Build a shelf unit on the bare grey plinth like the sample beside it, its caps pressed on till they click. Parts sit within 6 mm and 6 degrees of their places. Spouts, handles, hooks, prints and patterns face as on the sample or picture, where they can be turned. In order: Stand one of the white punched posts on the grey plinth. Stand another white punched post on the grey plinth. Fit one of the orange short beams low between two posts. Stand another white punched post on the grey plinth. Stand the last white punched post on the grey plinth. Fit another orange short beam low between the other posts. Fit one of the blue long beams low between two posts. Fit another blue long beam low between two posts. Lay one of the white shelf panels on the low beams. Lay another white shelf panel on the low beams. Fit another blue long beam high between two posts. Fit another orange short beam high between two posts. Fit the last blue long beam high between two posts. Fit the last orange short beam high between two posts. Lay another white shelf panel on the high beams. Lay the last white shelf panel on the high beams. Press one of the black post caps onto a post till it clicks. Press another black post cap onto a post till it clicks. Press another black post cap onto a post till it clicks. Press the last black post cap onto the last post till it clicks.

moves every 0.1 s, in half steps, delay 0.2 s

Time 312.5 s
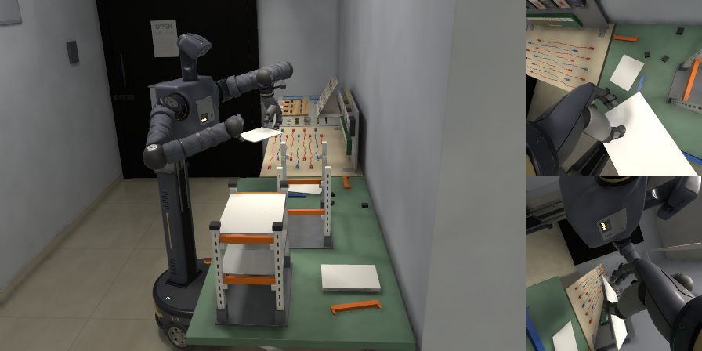C521 R465644740534568565457450575040t515519624i524574625m507574625r490540566l479539560e390641668 L498644766469589465437454437041t515481625i524426625m506425626r490460566l478461560e518593843

B500500484
Lm500506498 B500500485
B500500487
Li499506499 B500500489
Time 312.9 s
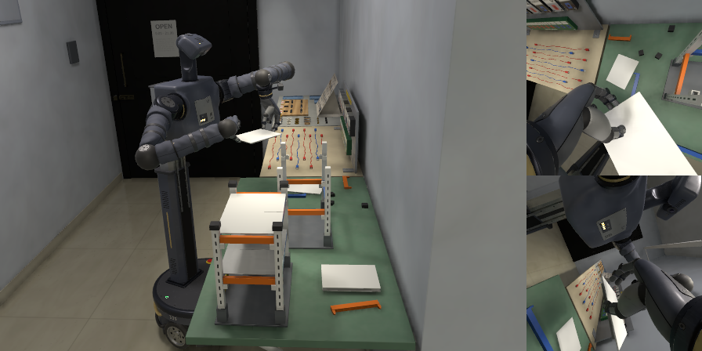C521 R461644736538568563460450577040t515519624i524574625m507574625r490540566l479539560e383641668 L496644761468589466434454441041t515481625i524425626m507425626r490460566l478461560e520593837

B500500491
Rt493502499 B500500492
B500500495
Li500506499 B500500497
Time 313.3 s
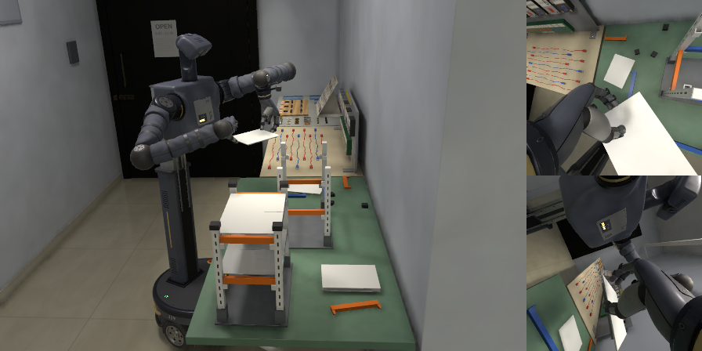C521 R459644734540568562463450578040t515519624i524574625m507574625r490540566l479539560e379641669 L495644758467589467432454443040t515481625i523426626m507425625r490460566l478461560e521593833

Lm499506499 B500500493
B500500479
B500500461
R498500500 B500500446
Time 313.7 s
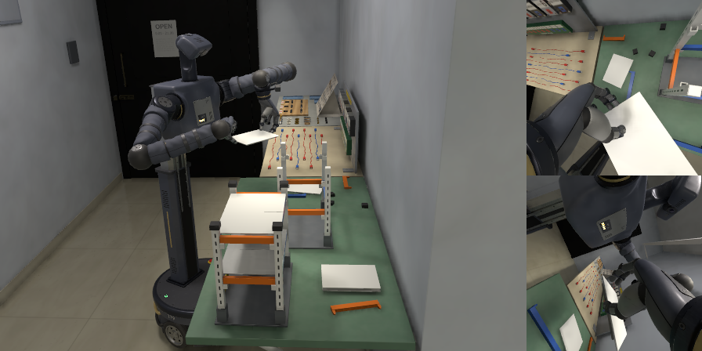C521 R457644733541568561465450579041t515519624i524574625m507574625r490540566l479539560e375641669 L494644755466588468431453445040t515481625i524426626m506426625r490460566l478461560e522593829

L489498492500502500500 B500500437
B500500435
Rt494503500 L493498497 B500500438
B500500447
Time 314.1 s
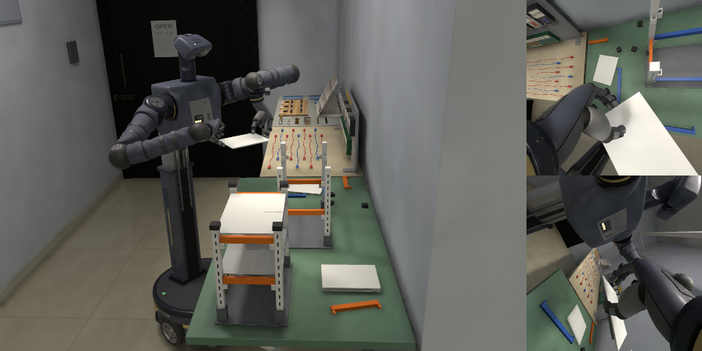C521 R443644723551568553479450584041t515519624i524574625m507574625r490540566l479539560e351641675 L483644738461589476422454458040t515481625i524426625m506426625r490460566l478461560e524593807

Lm501505499 B500500460
Li500505499 B500500478
B503500492
R509500505t495502499 L498500500 B513500494
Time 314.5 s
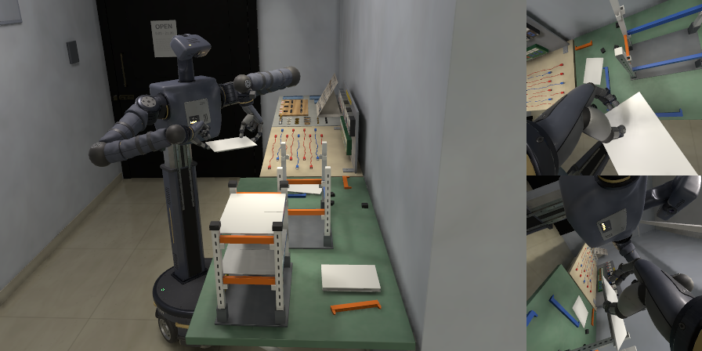C521 R432644718558567546490450586040t515519625i524574625m507574625r490540566l479539560e336641682 L474644728458589481417454468040t515481625i524426625m507426625r490460566l478461560e523593791

Li499505499 B527500487
Lm499505498 B541499479
R509504491 B551499474
L496502486 B557499472
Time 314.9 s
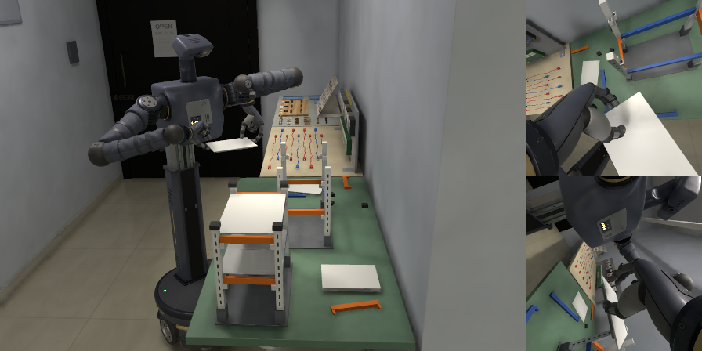C521 R436643710559568543493450587040t515519624i524574625m507574625r490540566l479539560e338641676 L478643719458589481416454471040t515481625i524426625m507426625r490460566l478461560e529593778

B558498471
Li499504499m500504499 B555498471
B547499477
Rt495502500 Lm500504500 B536499484
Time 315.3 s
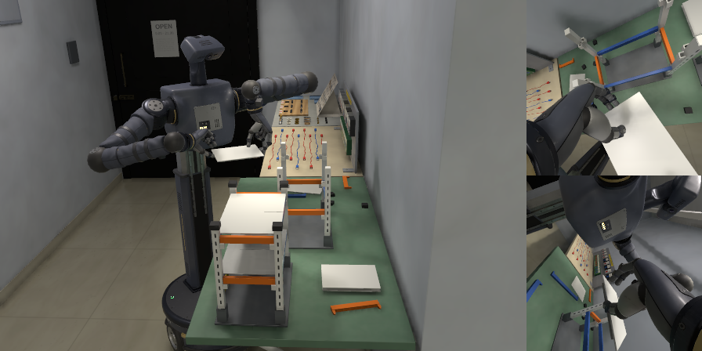C521 R443644686563568538501450586040t515519624i524574625m507574625r490540566l479539560e342641663 L485644691456589486414454479040t515481625i523426625m506426625r490460566l478461560e541593747

B522500489
Li500505500
R500496512
hold
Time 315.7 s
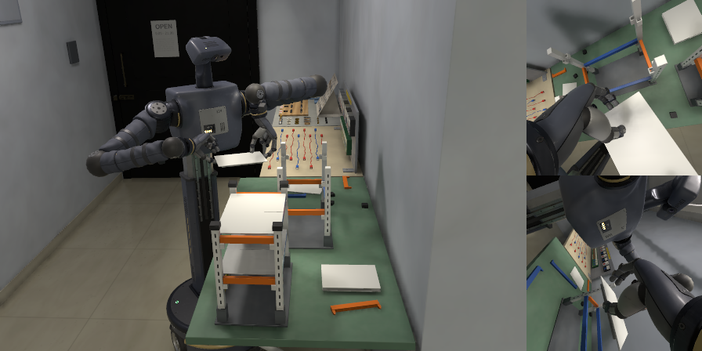C521 R445644675564567537504449586041t515519625i524574625m507574625r490540566l479539560e343641656 L488644679456589488413454481041t515481625i523425625m506425625r490460566l478461560e546593734

hold
Lm499506499
hold
hold
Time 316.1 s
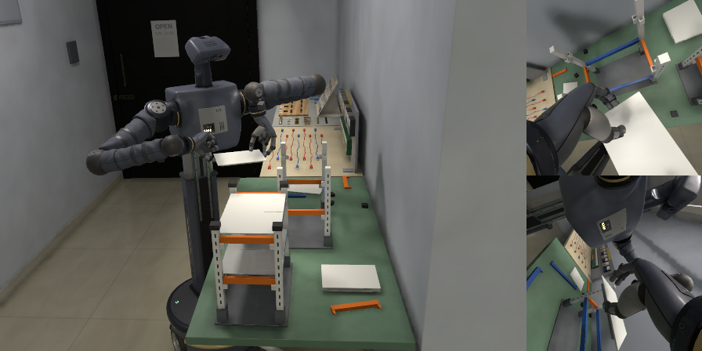C521 R445643677564568536504450586041t515519625i524574625m507574625r490540566l479539560e343641656 L487644681456589487413454482041t515481625i524425625m506425625r490460566l478461560e545593734

Rt495503499 Lm500506499
hold
hold
Li500506499
